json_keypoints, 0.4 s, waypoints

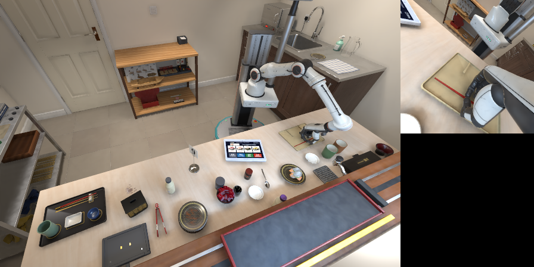R 531 324 4, 8 5 -100, -88 -47 -9, 0, tips 25 56 155, 26 78 157, 9 62 106, -14 57 94, -30 56 85. Base. Camera 1439 -412 985, -70 -3 -72, -5 100 0
{"arm": {"points": [521.6, 318.0, 123.0, 540.1, 328.5, 4.5, 522.6, 319.1, 2.6], "thumb": [24.7, 56.0, 154.9], "index": [26.1, 77.7, 157.1], "middle": [9.1, 61.6, 105.6], "ring": [-13.9, 57.1, 93.6], "little": [-30.3, 55.5, 84.7]}, "base": [0.0, 0.0, 0.000]}

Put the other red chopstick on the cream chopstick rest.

{"arm": {"points": [521.1, 317.9, 122.0, 539.7, 328.5, 3.5, 522.2, 319.0, 1.5], "thumb": [25.2, 59.6, 152.4], "index": [27.1, 72.8, 154.5], "middle": [9.1, 61.6, 101.5], "ring": [-13.9, 57.1, 89.6], "little": [-29.3, 55.5, 80.7]}, "base": [-0.1, 0.1, 0.000]}
